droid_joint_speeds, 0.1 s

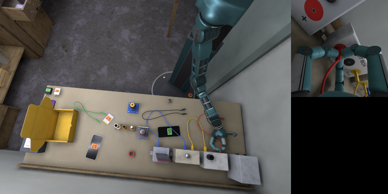R joints -61 19 63 26 -17 42, 425 516 43, 84 53 -10, 50 -71 50, 6, tips 0 -11 135, 11 7 135, -9 5 135. Torso joints 669. Base. Camera 688 71 1072, -25 -17 -95, -61 80 1

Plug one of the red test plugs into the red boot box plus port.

[0.00, -0.01, 0.02, -0.02, 0.00, 0.02, 0.98, 0.000, 0.000, 0.000, 0.000, 0.000, 0.000, 0.000, 0.000, 0.000, 0.000, 0.000, 0.000, 0.00]
